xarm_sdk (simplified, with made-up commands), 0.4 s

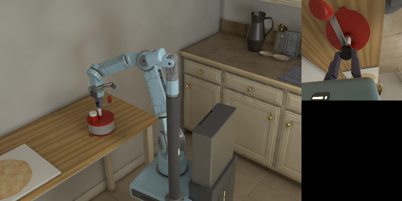R 549 -47 181, 1 0 -100, -96 28 -1, 26. Base. Camera -697 1260 1222, 49 -71 -50, -84 -54 -5
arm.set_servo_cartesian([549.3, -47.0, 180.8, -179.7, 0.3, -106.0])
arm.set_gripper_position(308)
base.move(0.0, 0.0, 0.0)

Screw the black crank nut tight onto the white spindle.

arm.set_servo_cartesian([555.2, -39.0, 180.7, -179.8, 0.5, -154.5])
arm.set_gripper_position(0)
